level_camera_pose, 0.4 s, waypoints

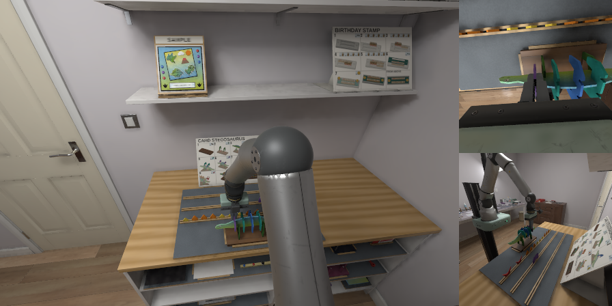R 19 649 491, 0 100 0, 99 0 12, 3. Base. Camera 1603, 0 55 84, 100 0 0
R505662373500600500599500512003 B500500500

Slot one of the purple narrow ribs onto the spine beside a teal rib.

R505664373500600500599500512000
